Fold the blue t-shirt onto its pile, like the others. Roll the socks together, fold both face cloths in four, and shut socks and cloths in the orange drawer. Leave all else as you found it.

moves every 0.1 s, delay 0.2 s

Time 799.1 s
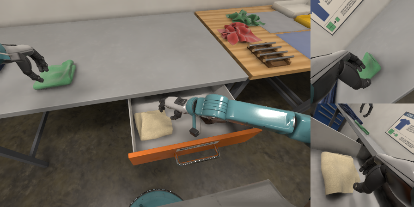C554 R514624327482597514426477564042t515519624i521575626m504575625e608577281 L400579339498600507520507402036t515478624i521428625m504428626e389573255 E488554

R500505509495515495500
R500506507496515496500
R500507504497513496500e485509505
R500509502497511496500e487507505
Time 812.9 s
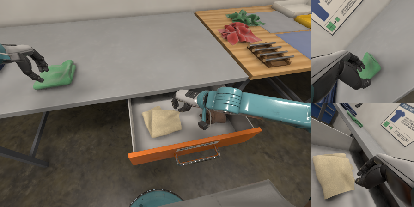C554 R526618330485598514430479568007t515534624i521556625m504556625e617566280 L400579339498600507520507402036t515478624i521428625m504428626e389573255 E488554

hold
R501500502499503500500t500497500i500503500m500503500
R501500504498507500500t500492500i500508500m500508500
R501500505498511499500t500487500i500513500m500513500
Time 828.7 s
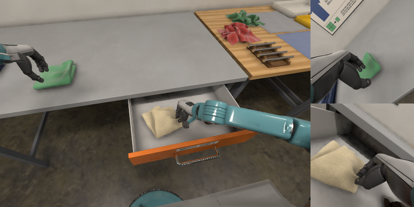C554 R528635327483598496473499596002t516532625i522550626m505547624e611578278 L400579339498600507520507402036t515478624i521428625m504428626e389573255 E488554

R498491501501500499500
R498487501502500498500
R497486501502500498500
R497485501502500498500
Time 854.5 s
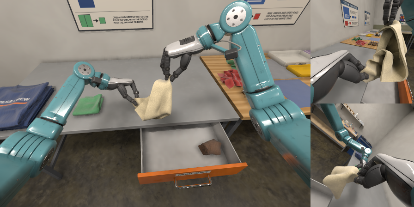C546 R512562344474597502404474507000t521534624i522550626m505544623e580569302 L478599350553575460436505423000t517463625i522450626m504456624e420580283 E494546

R509503505498506500500 L482495499501495499500
R509503505498506501500 L482493499501496499500
R509503504498506501500 L482491499501496499500
R510504504497506500500 L481490499501495499500
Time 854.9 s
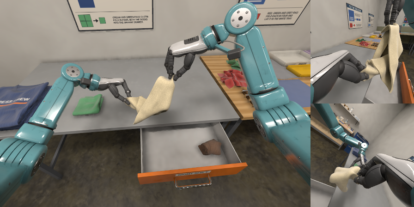C546 R515563346474597501405474516000t521534624i522550626m505544624e582570302 L471597350557574465441507420000t517463625i522450626m504456624e416581281 E494546

R510505505497506500500 L482489498501495499500
R510505505498506500500 L483488498501496499500
R508504503499505500500 L486490499501497500500
R506503502499503500500 L491493499500498500500
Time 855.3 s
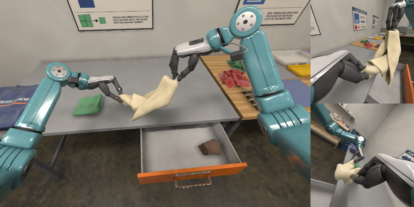C546 R519565348473596500407474525000t521534624i522550626m505544624e584571300 L464593350560574470447510416000t517463625i522450626m504456624e410582277 E494546

R503502501499502501500 L495497500500498500500
hold
R500500500500500500500 L500500500
hold
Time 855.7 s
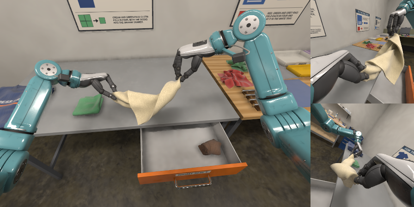C546 R522566349473596500408474531000t520534624i522550626m505544624e586572299 L459590349562574473450510414000t516463625i522450626m504456624e407582276 E494546

hold
hold
hold
hold
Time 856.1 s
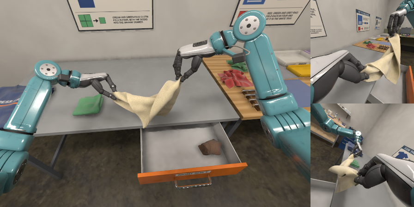C546 R522566349473596500408474531000t520534624i522550626m505544624e586572299 L459590349562574473450510414000t516463625i522450626m504456624e407582276 E494546

hold
hold
hold
hold
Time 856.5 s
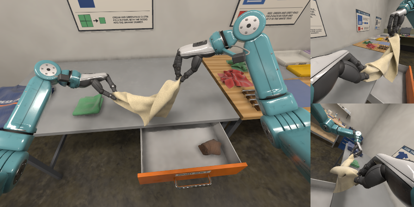C546 R522566349473596500408474530000t520534624i522550626m505544624e586572299 L459590349562574473450510414000t516463625i522450626m504456624e407582276 E494546

hold
hold
hold
hold
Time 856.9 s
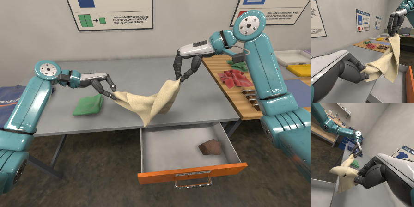C546 R522566349473596500408474530000t520534624i522550626m505544624e586572299 L459590349562574473450510414000t516463625i522450626m504456624e407582276 E494546

hold
hold
hold
hold
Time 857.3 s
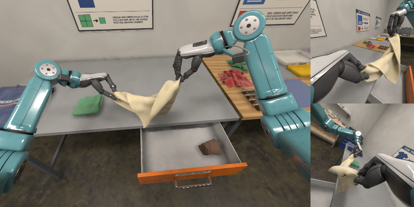C546 R522566349473596500408474530000t520534624i522550626m505544624e586572299 L459590349562574473450510414000t516463625i522450626m504456624e407582276 E494546

hold
hold
hold
hold
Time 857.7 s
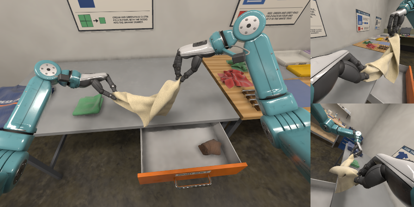C546 R522566349473596500408474530000t520534624i522550626m505544624e586572299 L459590349562574473450510414000t516463625i522450626m504456624e407582276 E494546

hold
hold
hold
hold
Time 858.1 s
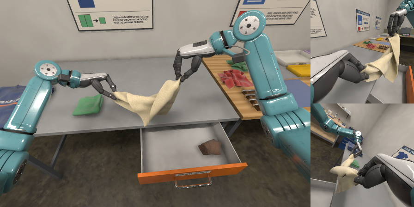C546 R522566349473596500408474530000t520534624i522550626m505544624e586572299 L459590349562574473450510414000t516463625i522450626m504456624e407582276 E494546

hold
hold
hold
hold
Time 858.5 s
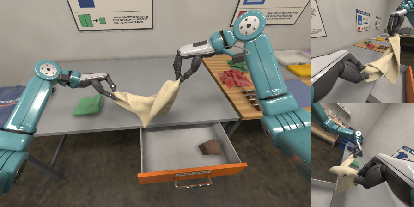C546 R522566349473596500408474530000t520534624i522550626m505544624e586572299 L459590349562574473450510414000t516463625i522450626m504456624e407582276 E494546

hold
hold
hold
hold
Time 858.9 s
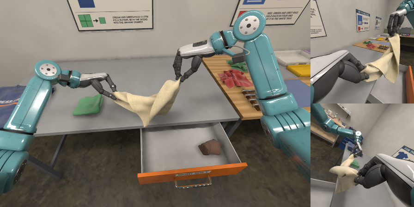C546 R522566349473596500408474530000t520534624i522550626m505544624e586572299 L459590349562574473450510414000t516463625i522450626m504456624e407582276 E494546

R500505500499501500500 L499494500501499500500
R500510501498502501500 L497487500503497501500
R500516501498504501500 L495481500505495502500
R500520501497505501500 L495477500506494503500
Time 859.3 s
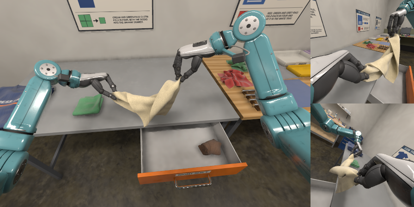C546 R522567349473596499409474532000t520534624i522550626m505544624e586573298 L459588349562574475451511414000t516463625i522450626m504456624e406581275 E494546

R499521502497505502500 L495476501506494503500
R499520502497505502500 L495476501506494503500
R499520502497505501500 L495477501506494503500
R499520501497505501500 L497477501506494503500
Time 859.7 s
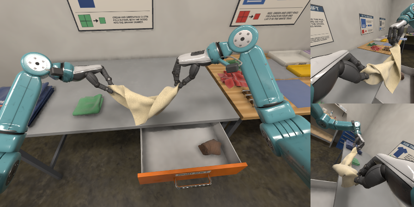C546 R521576350470595497412474539000t520534624i522550626m505544624e587578295 L457579350560579486458517411000t516463625i522450626m504456624e403580274 E494546

R498519501496505502500 L498478501506494502500
R497519501496505502500 L499479501506494503500
R495518501497505502500 L500480502506494504500
R494517501497504502500 L500481502505494504500
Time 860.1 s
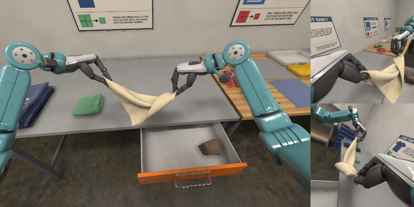C546 R520584350468595494415474546000t520534624i522550626m505544624e587583291 L456569351557582499465523409000t516463625i522450626m504456624e401578274 E494546

R491517500496504503500 L500482502505495504500
R488517500496504503500 L501482502505495504500
R485517500496504503500 L501482502505495504500
R483516500496504503500 L501482502505495504500
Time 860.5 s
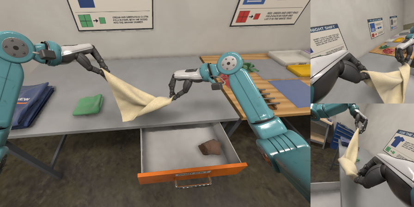C546 R517591350464593491419474553000t520534624i522550626m505544624e585587289 L455561352552585510471528409000t516462625i522450626m504456624e400574276 E494546

R480516499496504503500 L501484502504495505500
R478515499497505503500 L502484502504495505500
R477514499497505503500 L503485502505495504500
R477513499496504503500 L503486502505495504500
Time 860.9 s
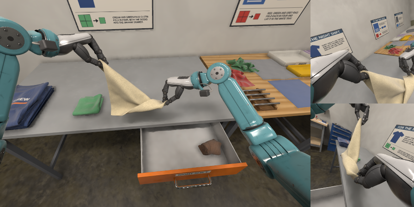C546 R509598350459591488424474559000t520534624i522550626m505544624e580591287 L456554354545587519476533409000t516462625i522450626m504456624e400570279 E494546

R481511499497503502500 L502489502504496503500
R486507499498502501500 L502492502503497502500
R493504499
hold
